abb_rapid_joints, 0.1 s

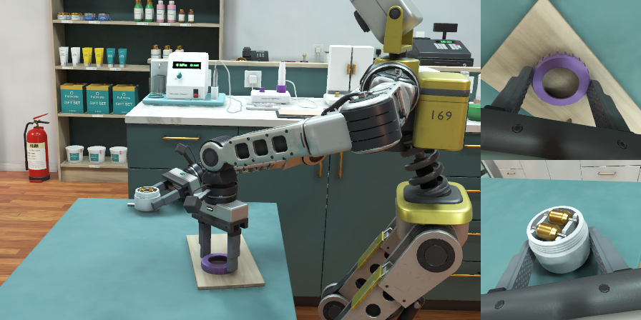R joints 42 -9 -44 50 -122 19 -37, 613 161 24, 61 73 -31, 76 -65 0, 64. L joints 103 88 -121 106 -95 73 76, 344 453 28, 0 0 -100, 85 -53 0, 68. Torso joints 355. Base. Camera 55 1449 493, 24 -94 -25, -97 -25 3
T_ROB_R: MoveAbsJ [42.2,-8.6,-44.5,49.6,-121.8,18.6,-36.9], vmax, fine, tool0;
T_ROB_R: g_MoveTo 64.0;
T_ROB_L: MoveAbsJ [102.5,88.3,-120.6,105.7,-94.7,72.6,76.1], vmax, fine, tool0;
T_ROB_L: g_MoveTo 67.9;
Set_torso [355.4];
Set_base [0.0,0.0,0.0];

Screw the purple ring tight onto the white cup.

T_ROB_R: MoveAbsJ [42.1,-8.6,-44.5,49.7,-121.9,18.6,-36.9], vmax, fine, tool0;
T_ROB_R: g_MoveTo 54.0;
T_ROB_L: MoveAbsJ [103.3,88.9,-119.5,106.3,-94.4,74.5,76.0], vmax, fine, tool0;
T_ROB_L: g_MoveTo 58.1;
